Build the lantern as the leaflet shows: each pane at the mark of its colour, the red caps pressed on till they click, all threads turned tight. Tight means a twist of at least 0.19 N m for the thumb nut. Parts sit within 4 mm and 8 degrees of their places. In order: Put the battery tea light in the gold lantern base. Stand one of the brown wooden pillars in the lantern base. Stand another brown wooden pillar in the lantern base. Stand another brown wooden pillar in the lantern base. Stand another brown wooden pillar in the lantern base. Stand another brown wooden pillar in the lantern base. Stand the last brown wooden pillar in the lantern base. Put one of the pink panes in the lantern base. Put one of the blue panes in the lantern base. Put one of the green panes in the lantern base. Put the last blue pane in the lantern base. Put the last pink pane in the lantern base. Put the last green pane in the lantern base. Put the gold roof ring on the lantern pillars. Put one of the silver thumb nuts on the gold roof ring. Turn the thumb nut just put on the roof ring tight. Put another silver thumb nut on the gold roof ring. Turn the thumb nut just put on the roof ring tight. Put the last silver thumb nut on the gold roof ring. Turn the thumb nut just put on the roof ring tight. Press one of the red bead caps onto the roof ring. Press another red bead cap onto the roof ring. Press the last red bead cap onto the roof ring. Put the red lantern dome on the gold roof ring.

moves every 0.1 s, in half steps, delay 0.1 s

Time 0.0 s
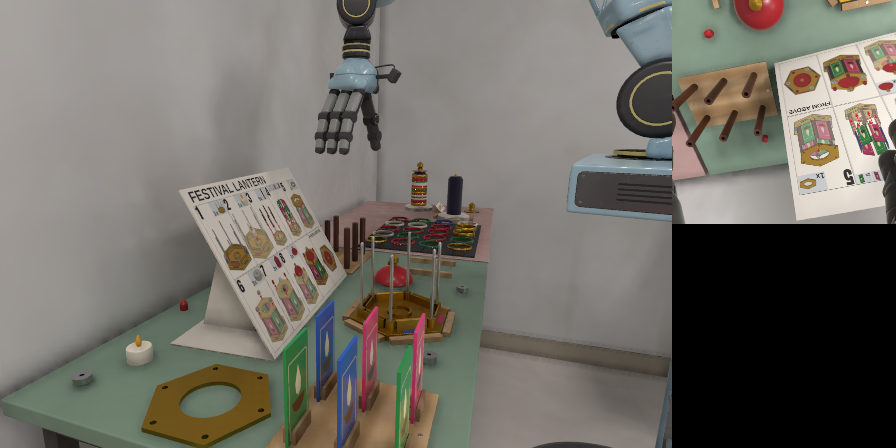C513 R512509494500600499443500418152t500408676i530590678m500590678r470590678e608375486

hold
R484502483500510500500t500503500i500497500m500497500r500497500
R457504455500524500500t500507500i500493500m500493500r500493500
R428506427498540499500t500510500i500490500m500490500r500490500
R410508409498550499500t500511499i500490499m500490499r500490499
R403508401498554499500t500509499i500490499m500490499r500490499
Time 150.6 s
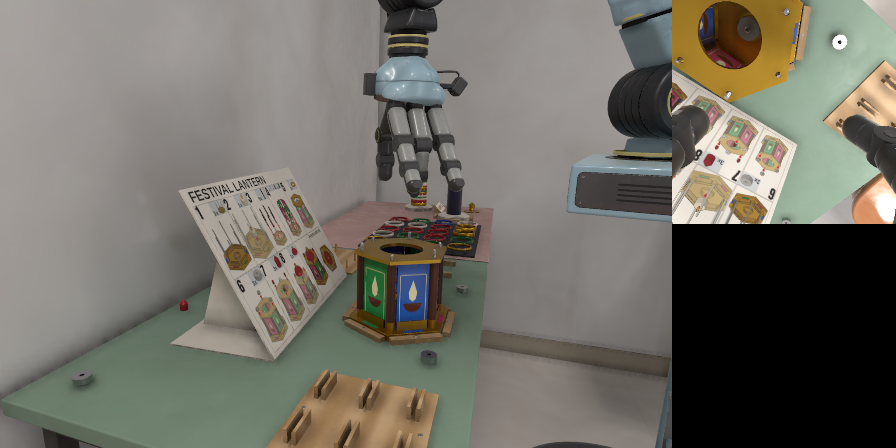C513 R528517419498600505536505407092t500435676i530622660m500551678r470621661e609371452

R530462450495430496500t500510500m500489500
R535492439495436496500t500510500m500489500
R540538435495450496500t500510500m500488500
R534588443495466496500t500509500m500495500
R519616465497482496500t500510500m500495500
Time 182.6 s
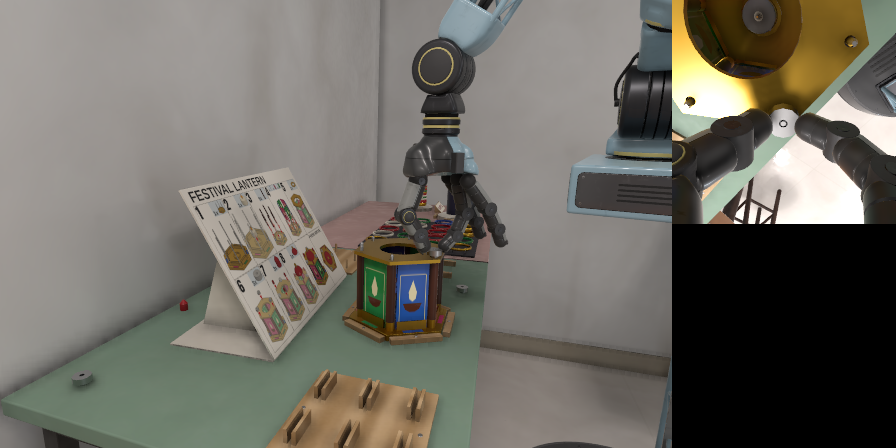C513 R544548428500600500600500509016t500480675i530607669m500518677r470608669e609388396

Rm500494498
hold
hold
R500504500
Rt500501500m500497499
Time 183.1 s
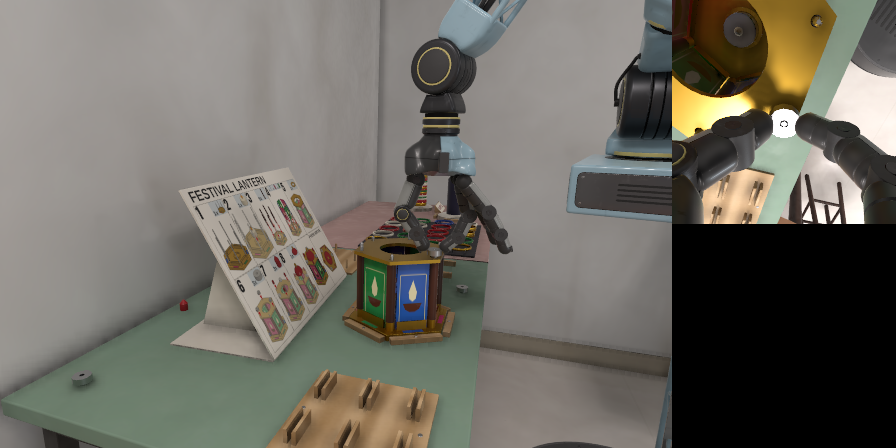C513 R544548428500600500599500489015t500480675i530607669m500518677r470608669e609389394

R500504500501496498500t500500501m500500501
R500502500501472498500t500499500m500501500
R502504501500432500500e490484531
R501504503500404500500t500498500m500501500
R501502503500394500500t500498500m500501500
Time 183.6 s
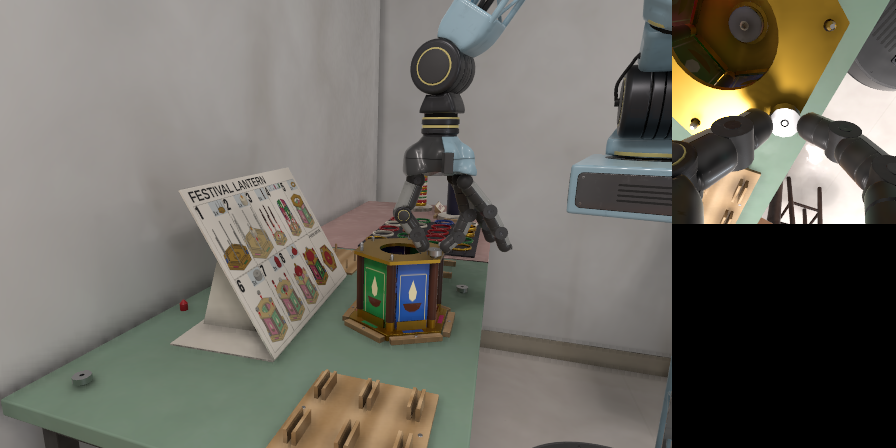C513 R544548428500600500598500519018t500479675i530607669m500520678r470608669e607387399

R500500500500392500500t500495500i500501499m500505500r500501499
R503500499500392500500t500493500i500509494m500505500r500508494
R502500501501394498500t500493500i500512492r500512492
R500500500501394498500t500497500i500513491r500511493
R500500500498394499500i500509493r500508494
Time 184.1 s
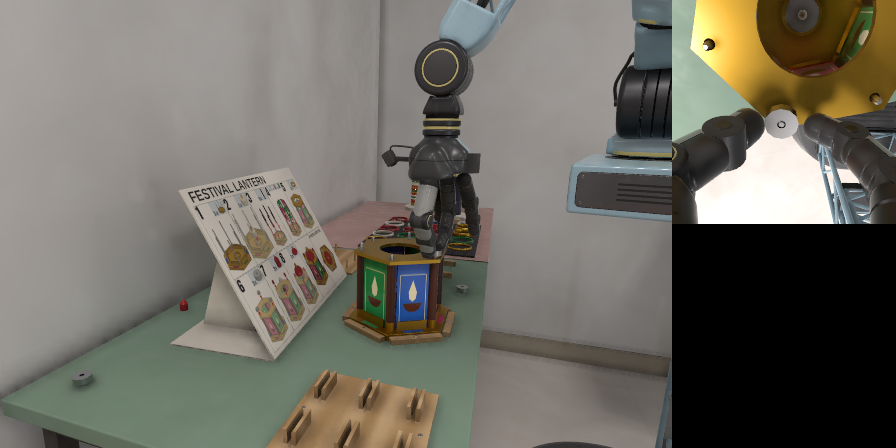C513 R544548429500600501542499591031t500471675i530617663m500526678r470618663e604381413

R500498500498394499500r500504496
R502498501500394500500i500503497r500503497
R500500500500394500500r500505496e493492539
R500500500500396500500
R499500502499396497500
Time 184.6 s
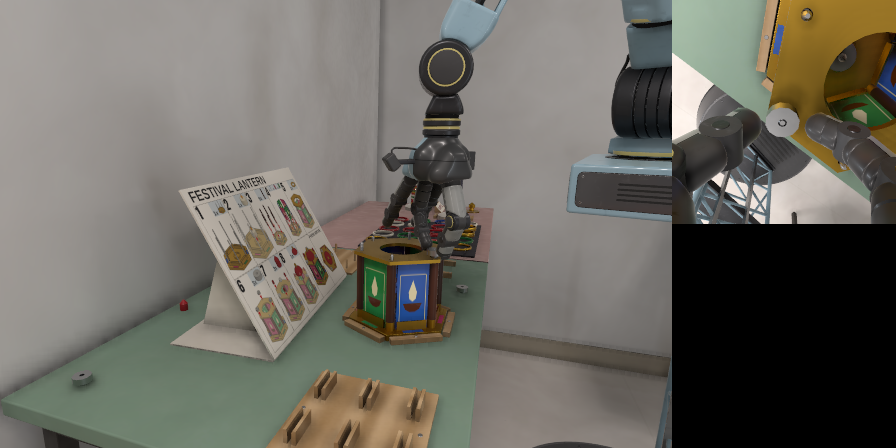C513 R544548428500600500451499587032t500471675i530624657m500526678r470622659e602378424

R500500500501394498500r500501499
R500500500500394500500
R502498501498396499500
R501498503498396499500
R499500502500394500500
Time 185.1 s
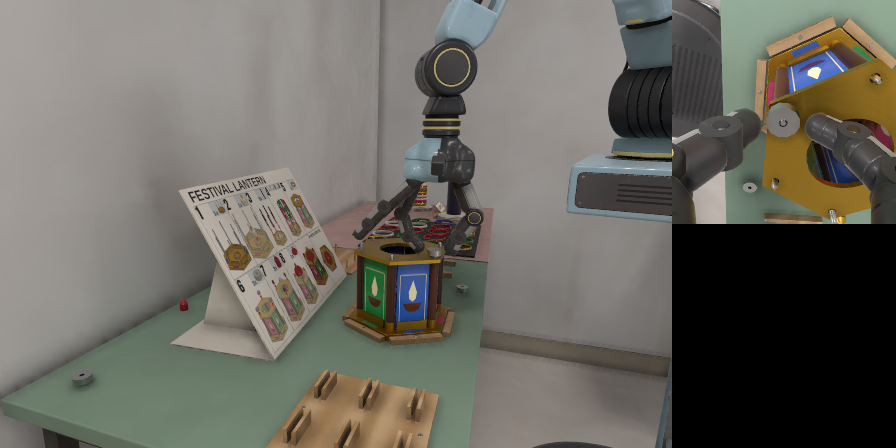C513 R544548428500600500401500512032t500471675i530624657m500526678r470625657e599377435

R500500500500394500500
R500500500501396498500
R499500502501396498500
R500500500501394498500e491500533
R502500501498394499500
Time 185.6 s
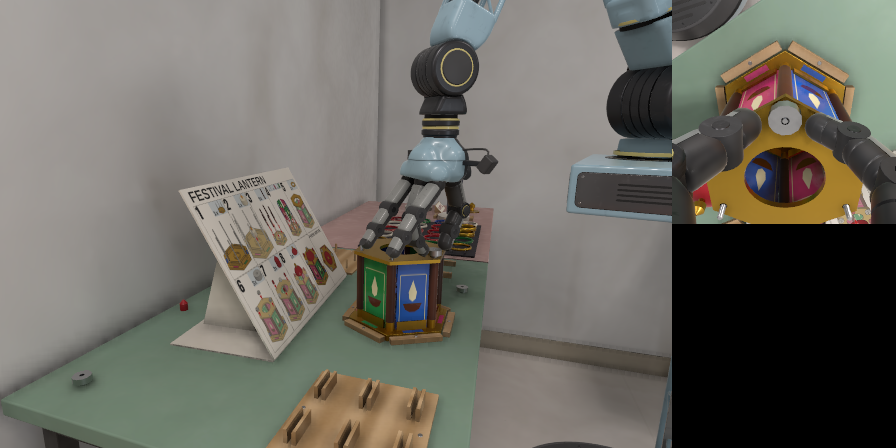C513 R544548428500600501432501426032t500471675i530624657m500526678r470625657e597377445

R502500501498394499500
R499500502500396500500
R500500500500396500500
R501500498501394498500e489504532
R502502501501394498500
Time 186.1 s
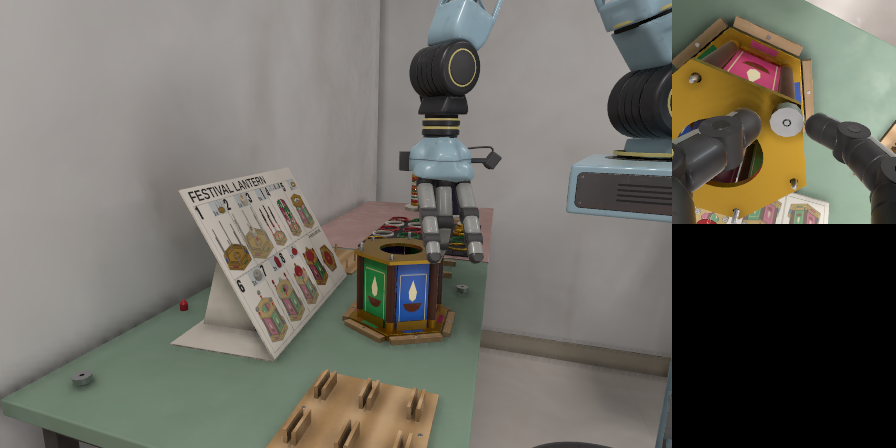C513 R544548428500600500520500402032t500471675i530624657m500526678r470625657e594378454

R500500500500394500500
R500500500498396499500
R499500502498396499500
R500502500500394500500
R500500500500394500500e488510539
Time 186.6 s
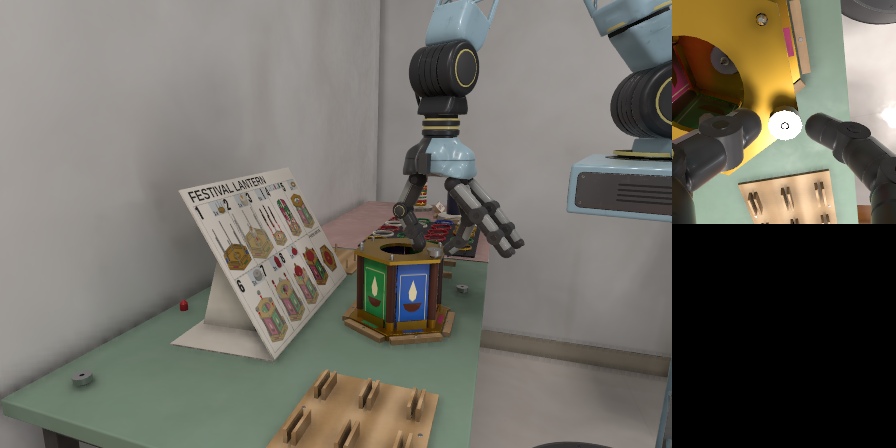C513 R544548429500600500591500458032t500471675i530624657m500526678r470625657e591380465

R500500500500418500500
R500500500500458500500
hold
R500498500500500500500
hold
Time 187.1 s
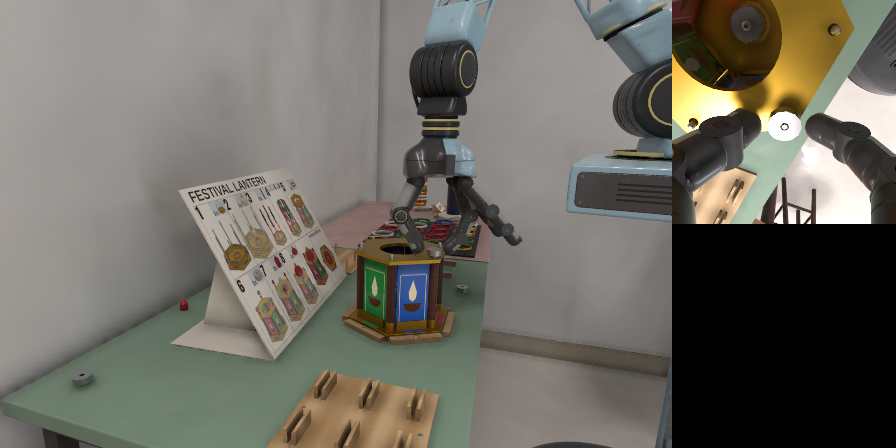C513 R544548428500600500600500505032t500471675i530624657m500526678r470625657e590381469

hold
R500502500500502500500m500499500
R502502501500504500500t500504500m500495500
R502502501500506500500
R500500500500514500500m500495500
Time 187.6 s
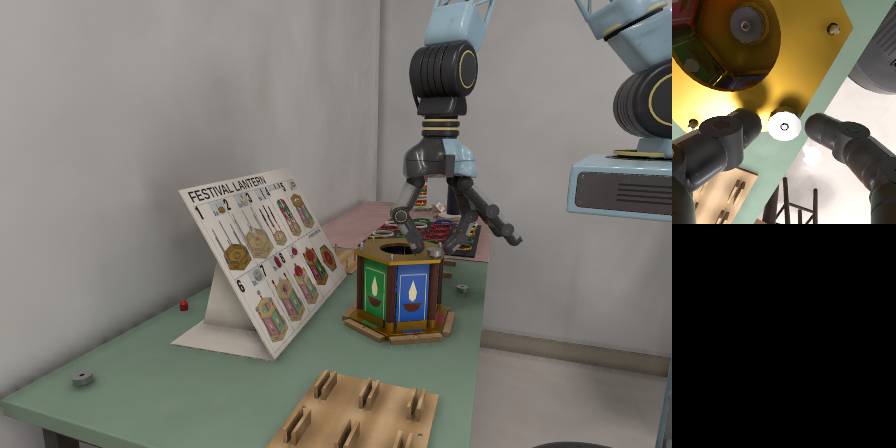C513 R544548429500600500600500503028t500473675i530624657m500524678r470625657e590381469

R500500500500546500500t500504500m500496500
R500500500500582500500m500500501
R501500498500602500500t500504501m500500499
R499500497500606500500t500501500m500496498
R500498500499606502500t500502499i500496504m500490497r500496503
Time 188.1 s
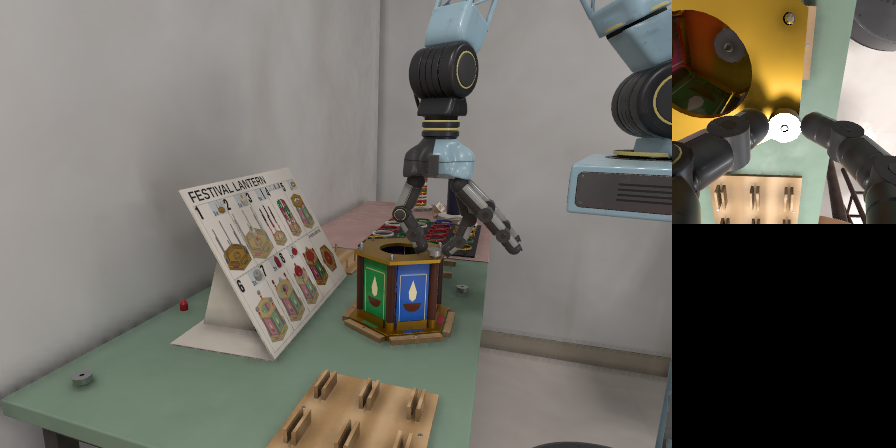C513 R544549428501600500585500447022t500477676i530624657m500522678r470625657e592379461

R499498502500606500500t500505497i500493506m500487496r500493506
R499498502500604500500i500493506r500493506
R497500501500604500500t500505498i500492506m500487496r500492506e513496453
R499500502502606501500i500492506r500492506
R499500502502606501500i500492506r500492506
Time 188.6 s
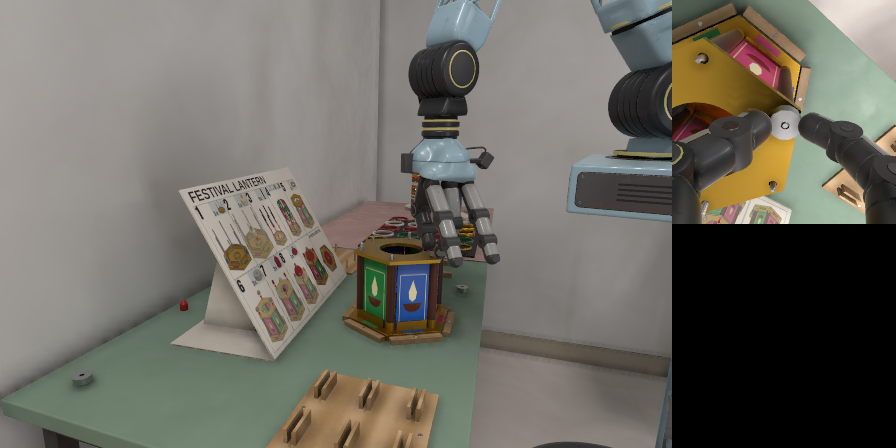C513 R544548428500600500508500400019t500479674i530616664m500521678r470615664e595377450

R498500504500606500500i500492505r500492505
R498500504500606500500i500492505r500492505
R501500503500606500500i500492505r500492505
R501500503502604501500i500492505r500492505
R501500503502604501500
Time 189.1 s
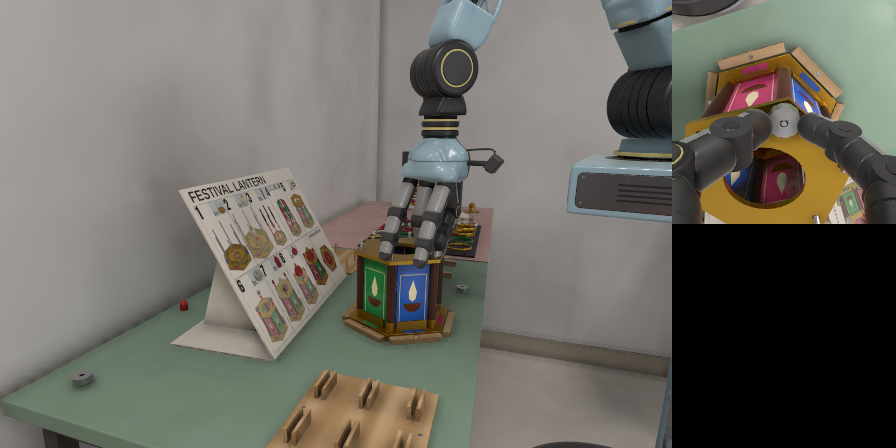C513 R544548428500600500424500435018t500479674i530604672m500520678r470604672e597377442

R501500503500606500500i500497501r500497501
R501500503500606500500i500499500r500499500
R501500503500606500500t500501500m500494498
R502502501502606501500i500502498r500502498e509504453
R502502501502606501500t500502500i500505497r500505497
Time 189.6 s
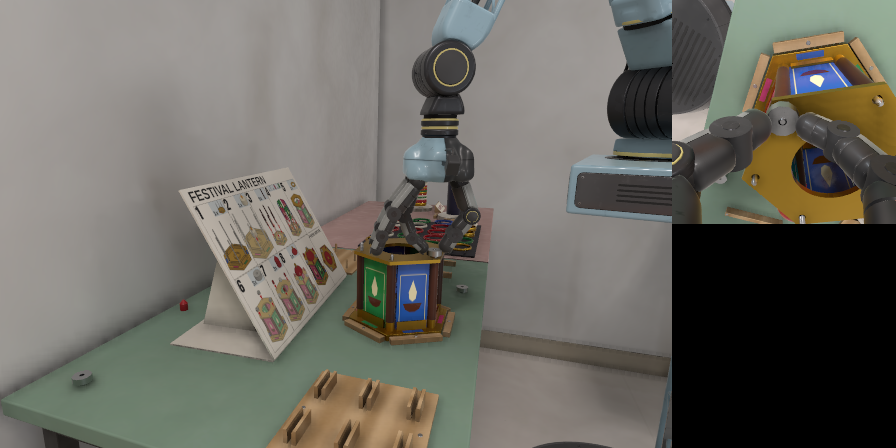C513 R544548428501600500403501524017t500478675i530599674m500519678r470599674e600378432

R502502501500604500500i500506497r500506497
R502502501499604502500i500506497r500506497
R500502500499606502500
R501502498502606501500e512510446
R500502500502604501500i500501499r500502499
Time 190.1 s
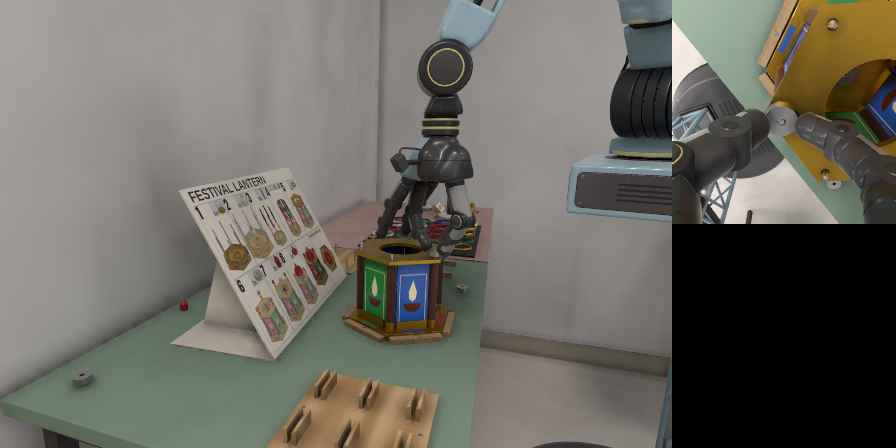C513 R544548429500600499462501592017t500478675i530606671m500518678r470606671e602379422

R500502500502604501500t500503499i500501499m500496499
R500502500500606500500
R498502499500606500500
R497502501500606500500
R500502500502606501500e511524439
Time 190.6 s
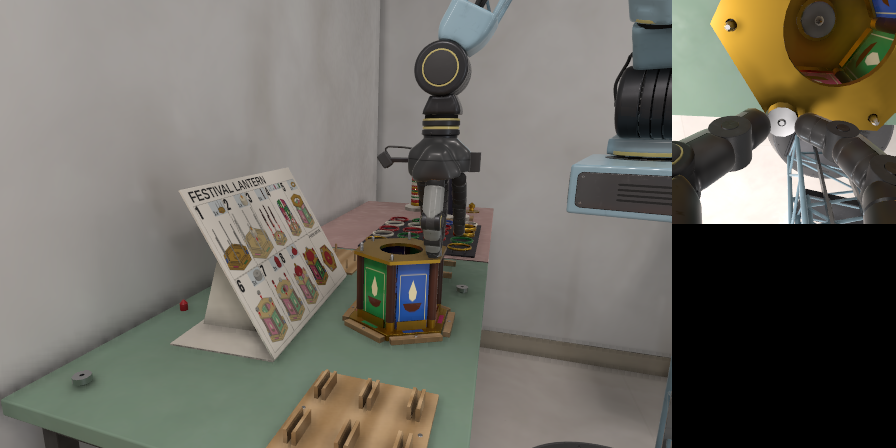C513 R544548428500600500552500585017t500478675i530607670m500519678r470608670e605382410

R500502500502606501500t500504499m500494498
R500502500502604501500
R499502502500604500500
R500504500500598500500e509532438
R500502500500564500500
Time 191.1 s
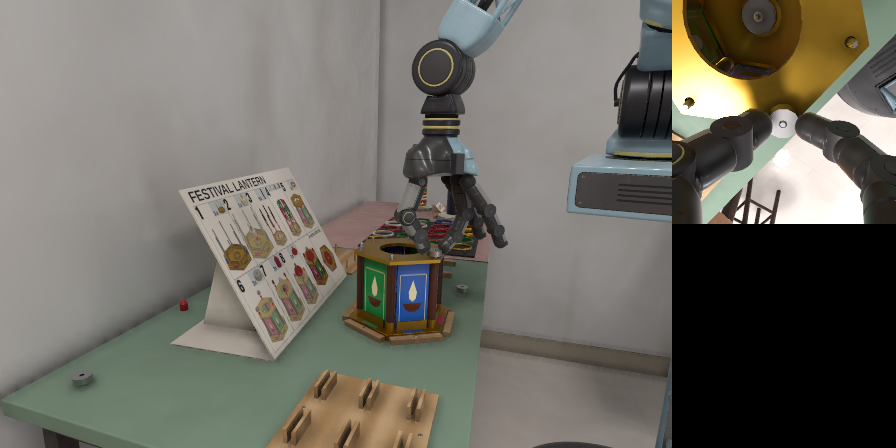C513 R544548428500600500600500509016t500479675i530607669m500519678r470608670e608389395

hold
hold
hold
hold
R500500500500500500500
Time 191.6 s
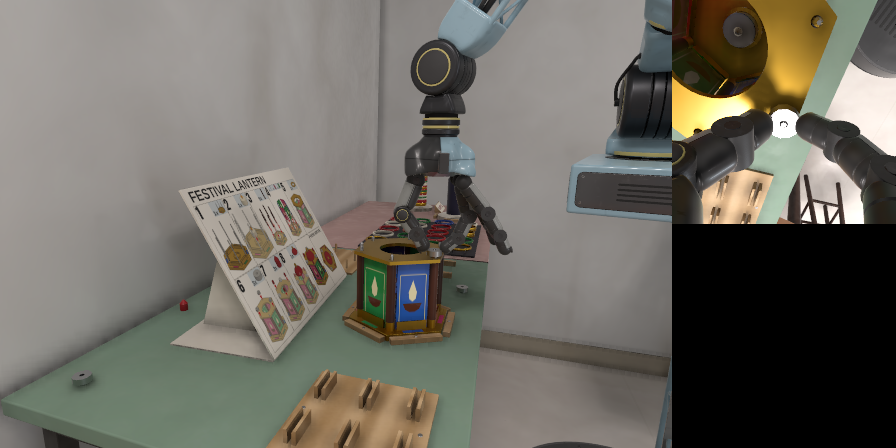C513 R544548428500600500599500489016t500480675i530607669m500519678r470608670e609390393

hold
Rm500493498
hold
Rm500495499
Rt500501500m500498500
R499504502500496500500t500499500m500501500
R499506502500468500500
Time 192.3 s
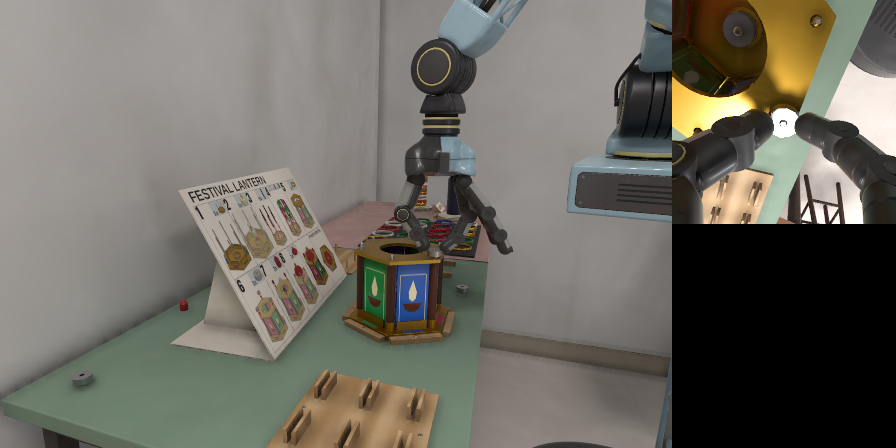C513 R544548428500600500599500489015t500480675i530607669m500518678r470608670e609390393

R500504500500428500500m500501500
R500502500500402500500t500498500m500501500
R502502501500394500500t500497500m500501500
R500500500500392500500t500493500i500503498m500505499r500503498
R500500500501392498500t500492501i500510493m500506500r500510493
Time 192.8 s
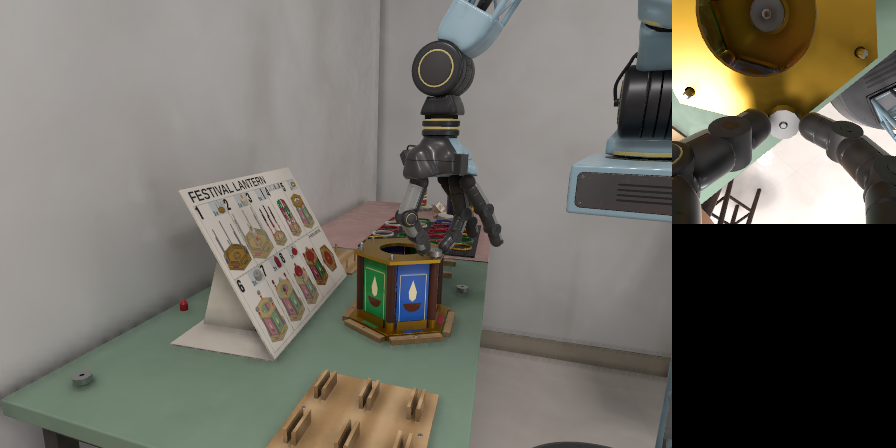C513 R544549428500600500583500556022t500477675i530607669m500522678r470608670e606384406

R500500500501394498500t500493501i500512492m500505500r500513491e489484548
R500500500500394500500t500498501i500511492r500511491
R500498500498394499500i500508494r500507494
R501498503498394499500i500505496r500505496
R502500501500394500500i500504497e489490541
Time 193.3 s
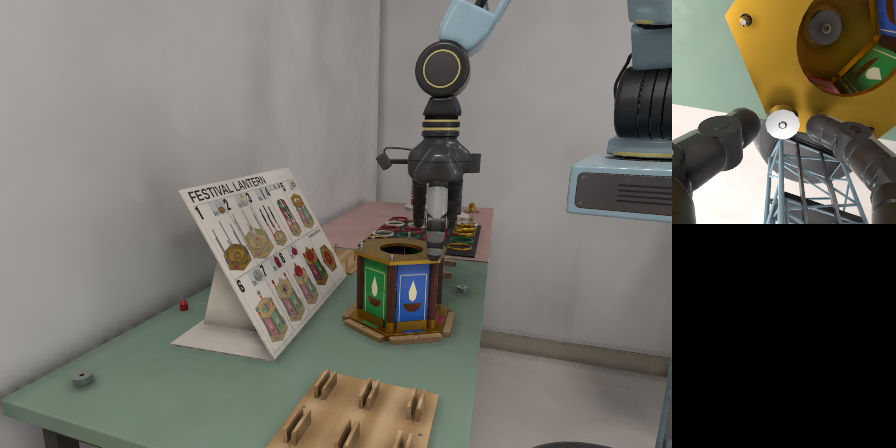C513 R544548428500600500503500600033t500471676i530622659m500527678r470622659e603380419

R500500500500394500500
R500500500500394500500
R499500502498394499500
R502500501499394497500
R500498500500394500500
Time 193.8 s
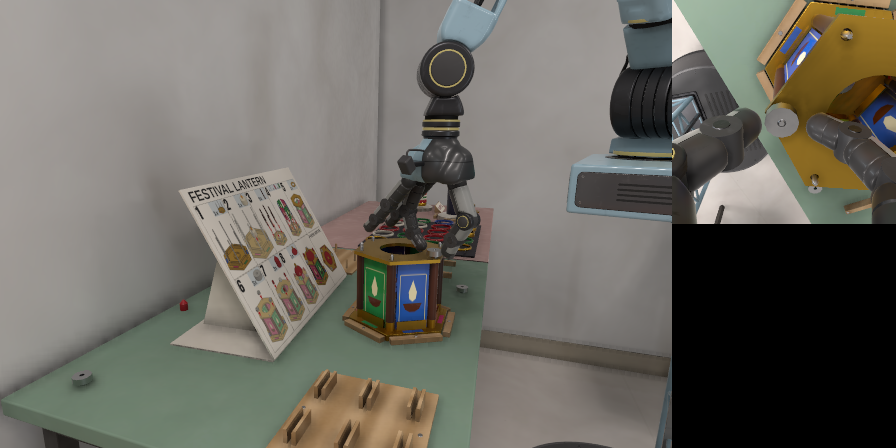C513 R544549428500600500420500560032t500471676i530624658m500527678r470625657e600378429

R502502501501394507500
R504506502501396516500
R504506502501424516500
R502502501500466509500
hold
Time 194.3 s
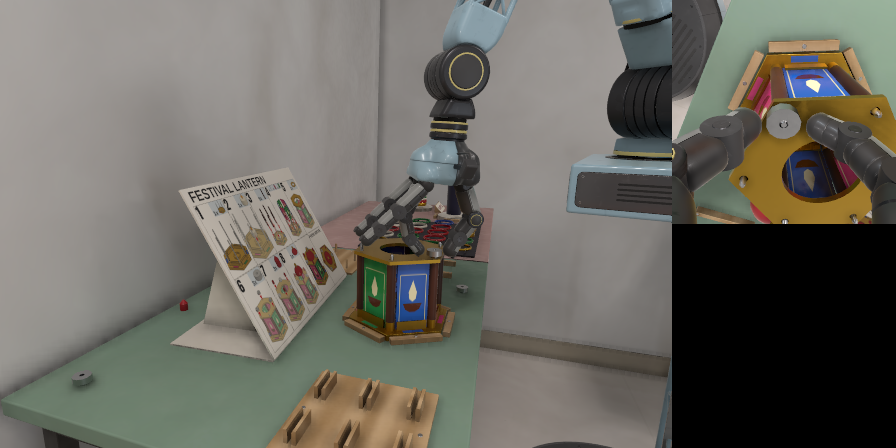C513 R544549429491600499402491483032t500471676i530624658m500527678r470624657e600376438

hold
R500500496
R501502494500500500500
hold
hold
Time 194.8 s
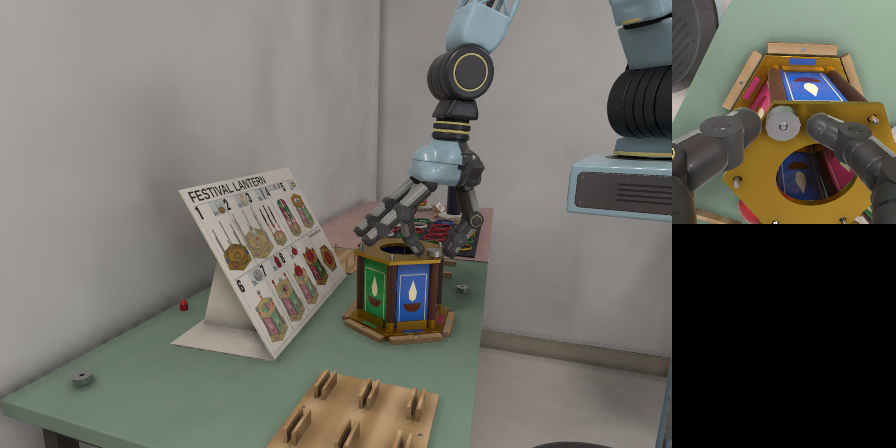C513 R544550428491600499402491483032t500471676i530624658m500527678r470624657e600376437

hold
R500500500500502500500t500502500m500499500
R500500500500504500500t500505500m500495500
R500500500500506500500t500508500m500492500
R500500500500506500500t500510500m500489500
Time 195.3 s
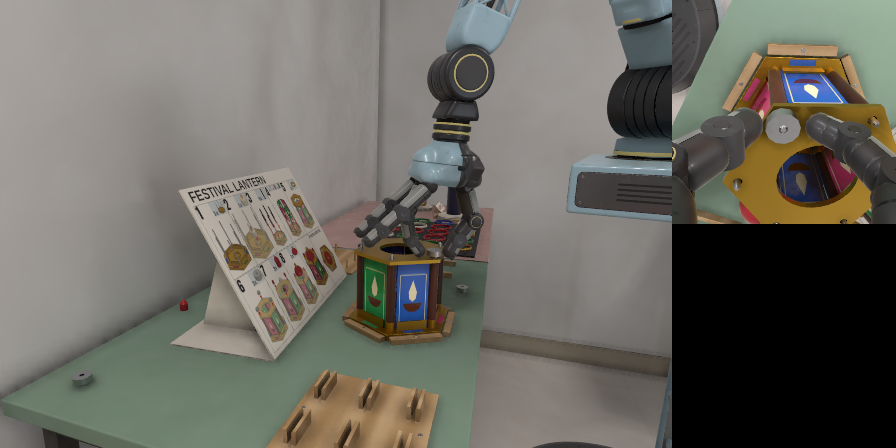C513 R544550428491600499402491485027t500474676i530624658m500524678r470624657e600376437

R500500500500506500500t500503499m500496499
R499500502500508500500t500507497i500498502m500489495r500497502
R500500500500520500500t500514494i500494505m500480490r500494505
R500500500500532500500t500517493i500491508m500475489r500493506
R500498500500538500500i500491507r500492506
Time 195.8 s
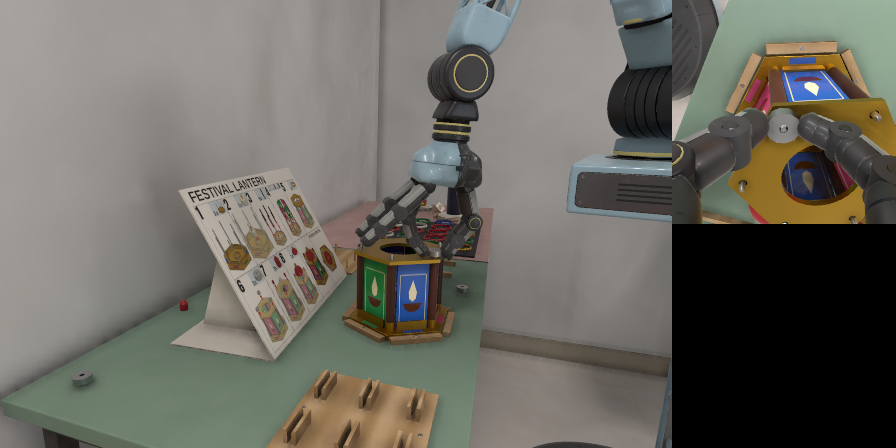C513 R544550428491600500400491496019t500478675i530620661m500519677r470620661e600377434

R500498500500540500500t500518493i500492506m500475489r500492506
R500498500500540500500i500494504r500492506
R500498500499540502500i500498502r500492505
R500498500499540502500r500492505
R500498500500540500500i500501499r500493505e513504464
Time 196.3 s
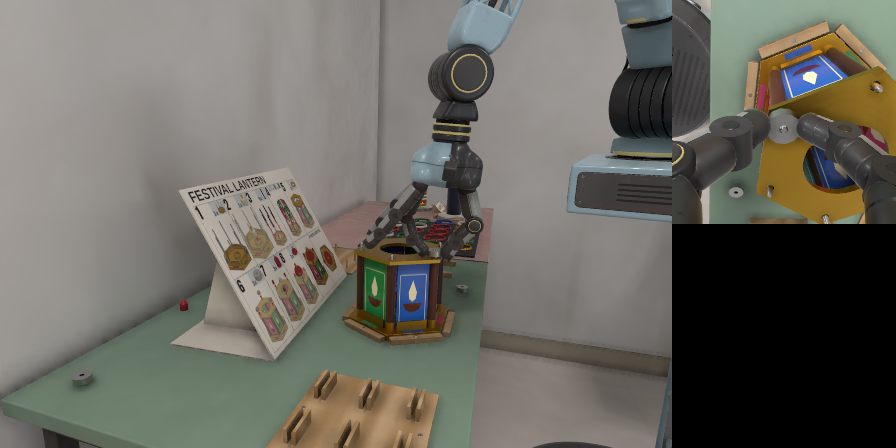C513 R544550428492600503405491531018t500478675i530607671m500519677r470608670e602377428

R500498500502538501500i500499500r500492504
R501498498502538501500i500497502r500495502
R500498500500540500500i500495503r500500499
R500498500500540500500i500495503r500497501
R500498500500540500500i500498501r500494503
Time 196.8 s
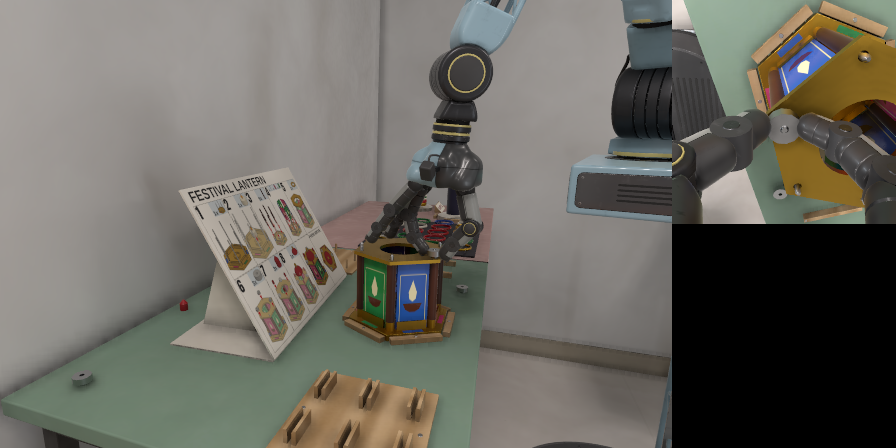C513 R544550428493600505422492562018t500478675i530604672m500519677r470601673e604379420

R500498500500538500500i500499501
R500498500500538500500
R500498500502540501500
R502498501502540501500i500503498
R502498501500540500500i500505497
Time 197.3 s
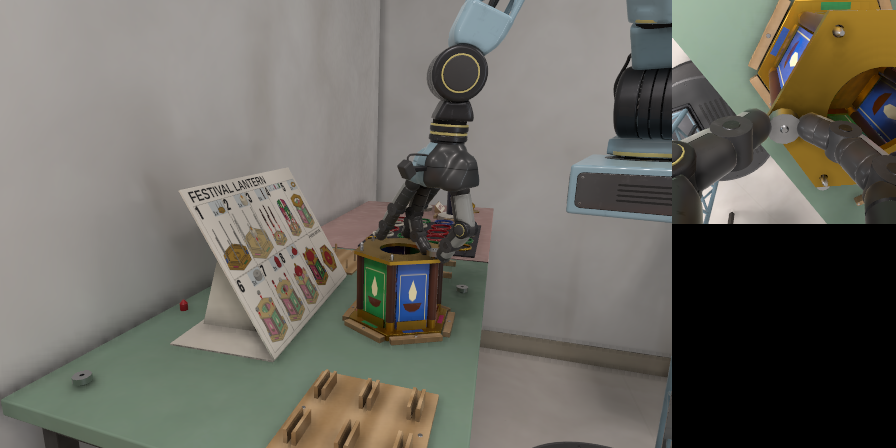C513 R544550428496600508448491585018t500479675i530603674m500520677r470595676e605381413

R502498501500540500500
R502498501500540500500i500501499
R501498498500538500500i500501500
R503498499500538500500
R502498501500540500500i500499500
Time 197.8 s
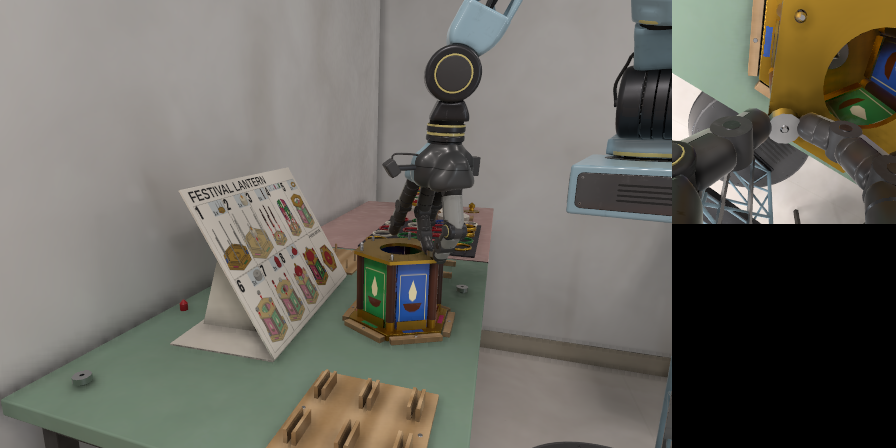C513 R544550428499600509481491598018t500479675i530608671m500520677r470595676e605383408

R503498499500540500500i500499500
R502498501500540500500
R503498499500536500500
R503498499500524500500
hold
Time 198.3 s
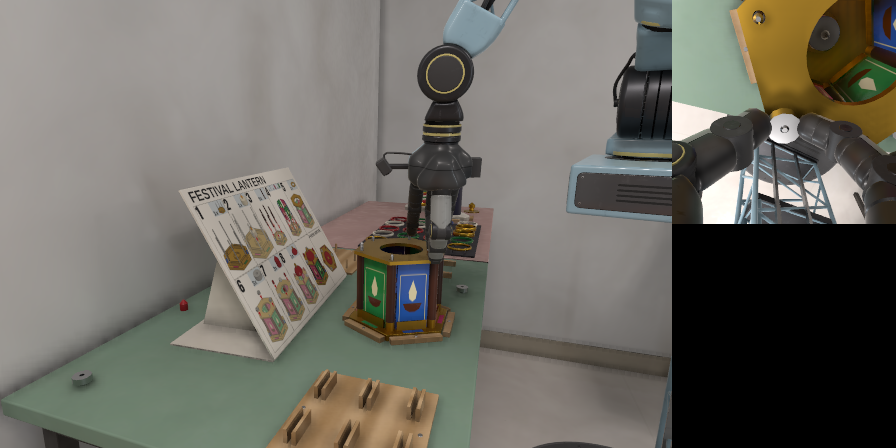C513 R544550428501600509515491599018t500479675i530601674m500520677r470595676e606386403

hold
R503498499500512500500
R503498499500524500500
R503498499500532500500
R503498499500532500500
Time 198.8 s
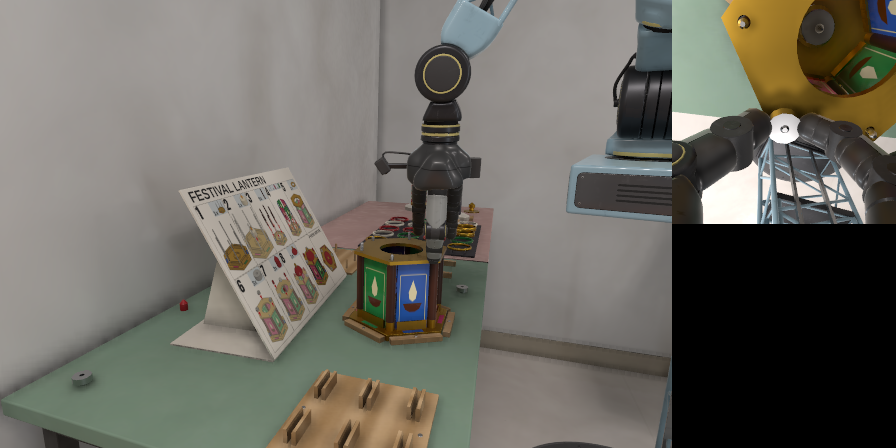C513 R544550428502600509527491596018t500479675i530601674m500520677r470595676e606387401

R503496499500532500500
R503496499500530500500
R503498499501520498500
hold
R501498498500500500500
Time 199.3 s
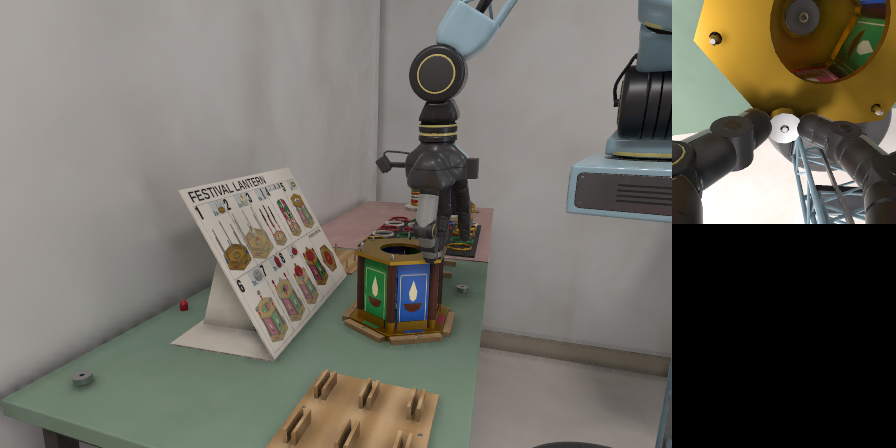C513 R544550428505600508549490587018t500479675i530601674m500520677r470595676e606389397

hold
hold
hold
Rt500508497i500504498m500486495
R503496499500498500500t500499500i500501500m500499500
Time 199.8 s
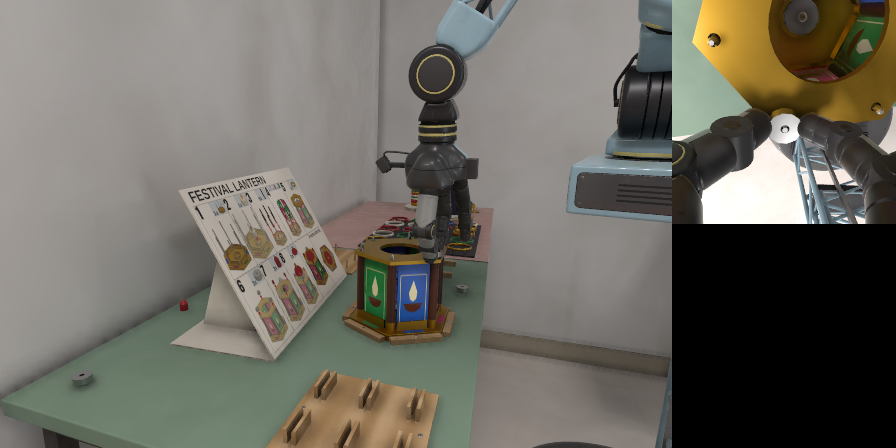C513 R544550428504600508549491587018t500479675i530601674m500520677r470595676e606388397

Rm500501500
R502498501500492500500e501500498
R500500500500462500500t500499500e500492513
R500500500500428500500t500499500i500503498m500500499r500502499
R502500501500408500500t500495500i500506497m500504500r500505497
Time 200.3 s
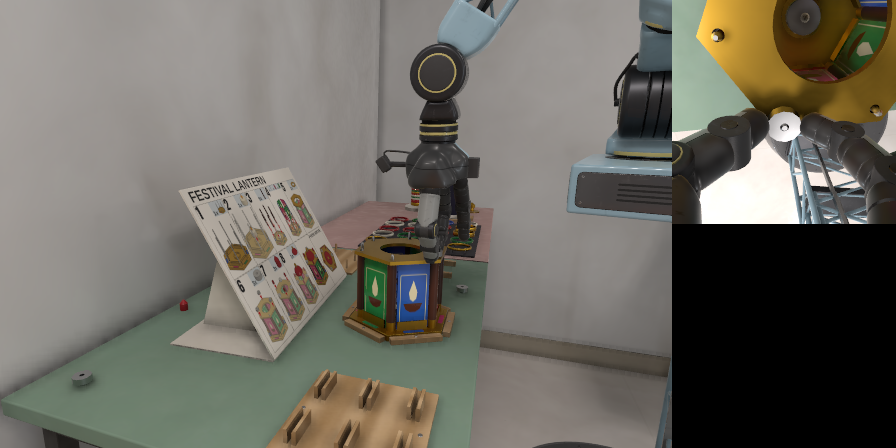C513 R544550427503600509533491594023t500477676i530600675m500523678r470595676e606387400

R502498501500402500500
R502500501500402500500t500496500m500503500r500504498
R500498500500404500500t500498500i500509494m500501500r500510495
R502498501501404498500i500514491r500517490
R502500501499404497500i500513491r500518488
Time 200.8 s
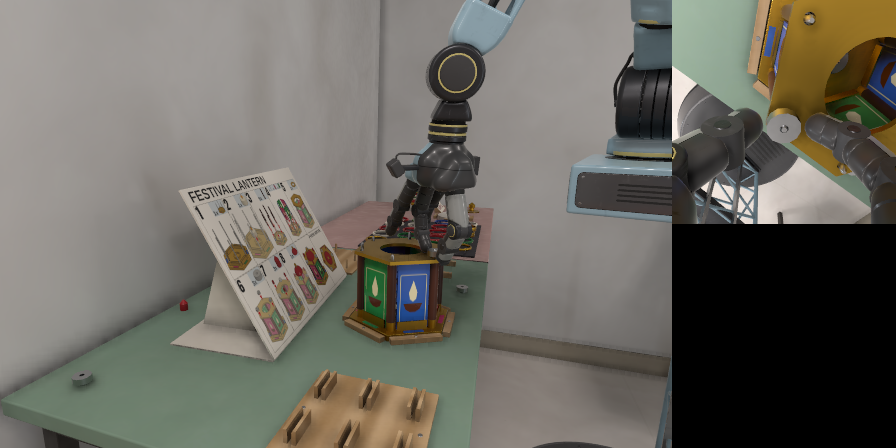C513 R544550428495600508451490586031t500472676i530608670m500526678r470605672e605380415

R502500501498406499500i500509493r500514489
R499498502498408499500i500505495r500509492
R502498501500410500500i500506494r500506495
R501498503500414500500i500505495r500504497
R501498503498438499500
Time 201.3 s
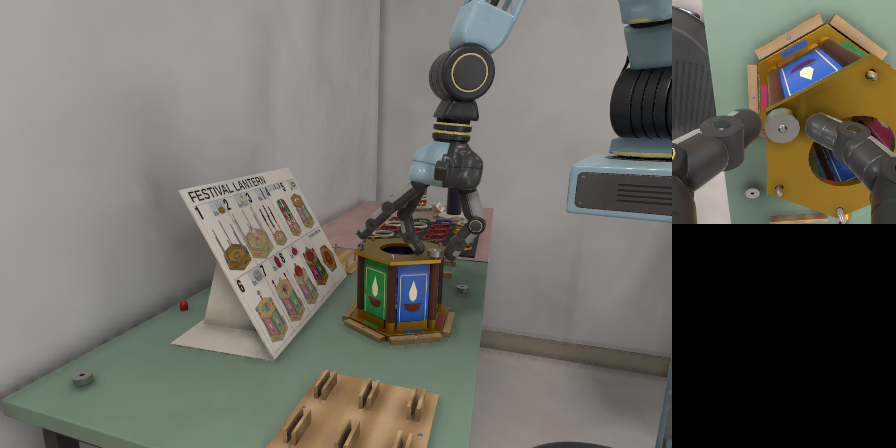C513 R544550427491600503403491522031t500472676i530621659m500526678r470623658e602377431

R501498503498470499500
hold
hold
Ri500501500
hold
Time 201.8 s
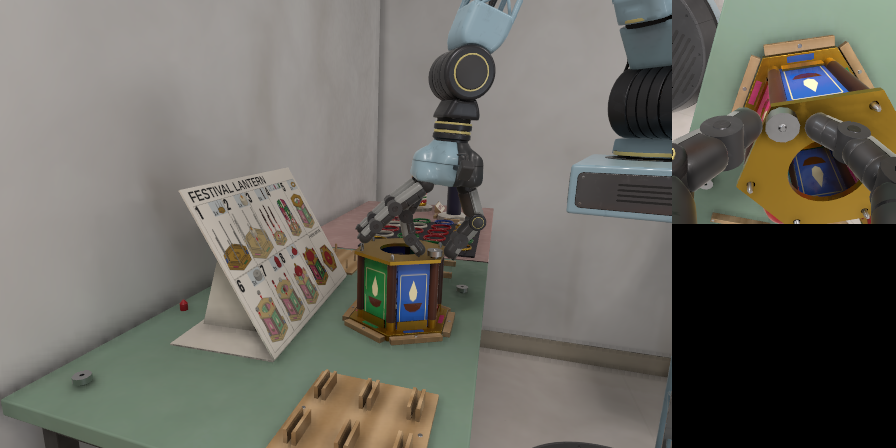C513 R544550428491600500400491501031t500472676i530624657m500526678r470624657e601376434

hold
R500500500500502500500t500503500m500497500
R500500500500504500500t500507500m500493500
R500500500500506500500t500510500m500490500
R500500500500506500500t500502499m500497499
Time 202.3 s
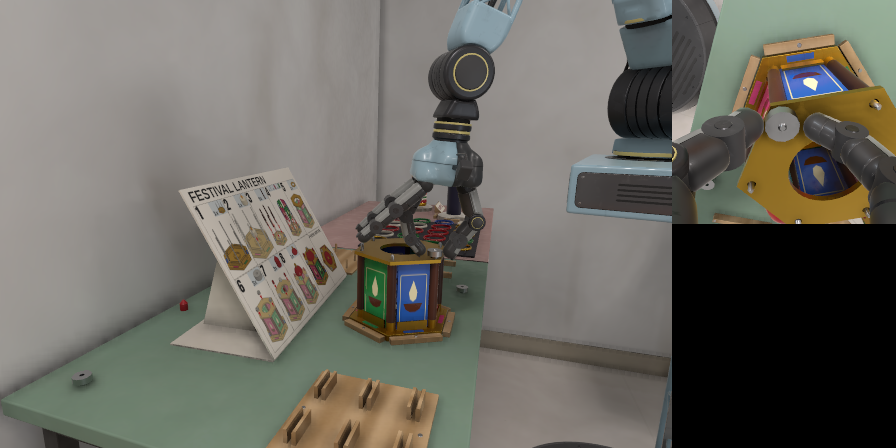C513 R544550428491600501400491503024t500475676i530625657m500522678r470624657e601377434

R500500500500506500500t500506497i500497502m500490496r500496504
R500502500500506500500t500513494i500494505m500480490r500493506
R500500500500514500500t500517493i500493506m500475489r500493506
R500498500500526500500i500492506r500492506
R500498500500534500500t500517494i500492506m500475490r500492506
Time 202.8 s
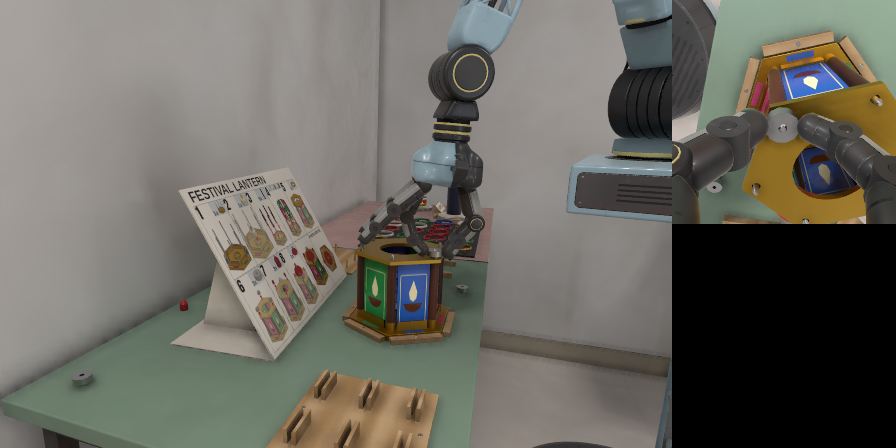C513 R544550428492600501401492512020t500476675i530619662m500520677r470618663e601377432

R501500498500538500500i500492506r500492506e510504465
R500498500500540500500i500492505r500492505
R500498500502540501500i500492505r500492505
R500500500502538501500i500492505m500475489r500493504
R500500500500538500500i500492505r500493504
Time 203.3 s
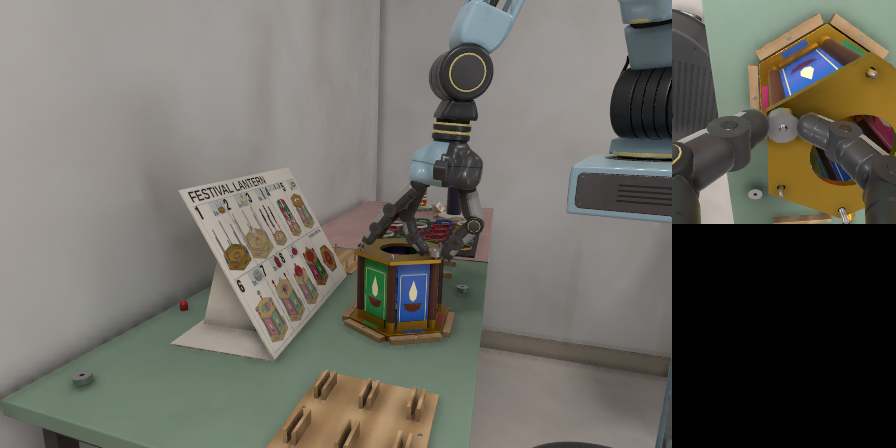C513 R544550428493600504411491545020t500477675i530606671m500520677r470606671e603378424

R500498500500538500500
R502498501500538500500r500495502
R502500501502538501500
R500500500500538500500r500496501
R501498498500538500500r500496502
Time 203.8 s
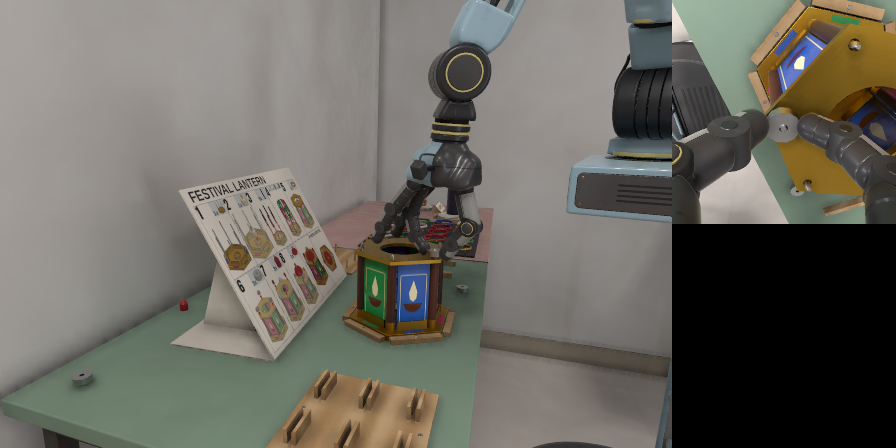C513 R544550428494600507431491572020t500477675i530599675m500520677r470598675e604380418

R500498500500540500500
R502498501500538500500
R500500500500538500500
R502500501500538500500
R503498499502538501500
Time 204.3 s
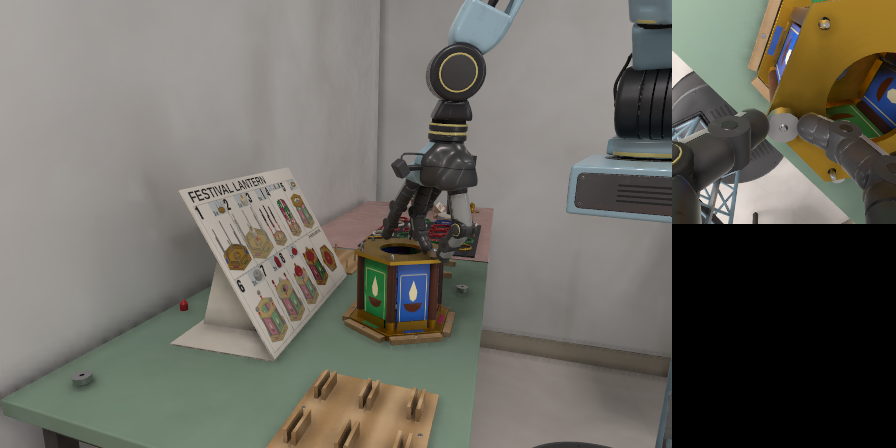C513 R544550428497600508459491591020t500477675i530599675m500520677r470595677e605382412

R501498498502538501500
R501498498500540500500
R500500500500540500500
R502500501500538500500
R502498501500538500500
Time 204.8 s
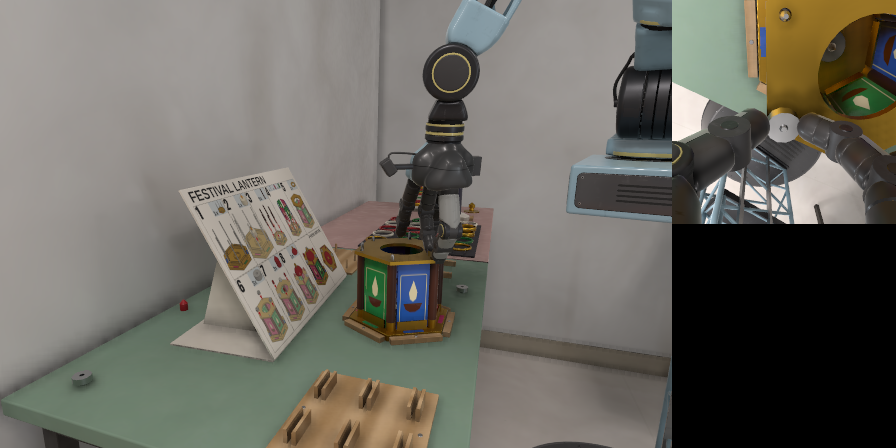C513 R544550428500600509493491599019t500477675i530599675m500520677r470595677e606384406

R501498498500538500500
R503498499500528500500
R503500499500514500500
hold
hold
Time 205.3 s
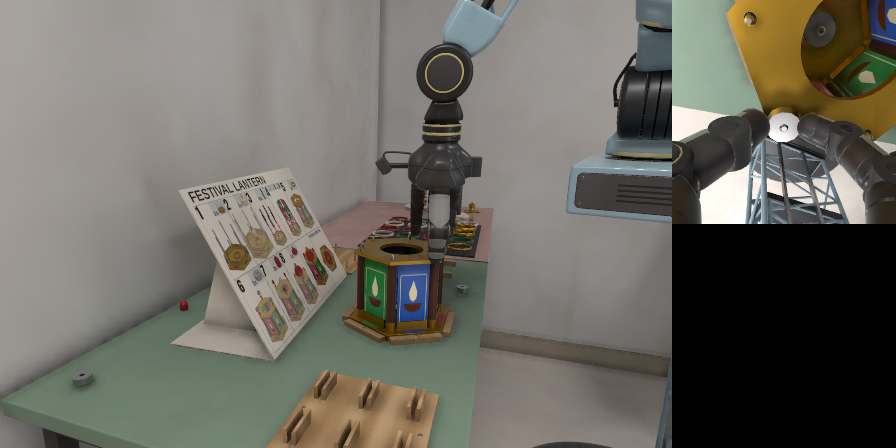C513 R544550428502600509516491598020t500477675i530599675m500520677r470594677e606386402

R503498499500512500500e501504487
R503498499500524500500
R501500498500532500500
R500498500500532500500
R503498499500532500500
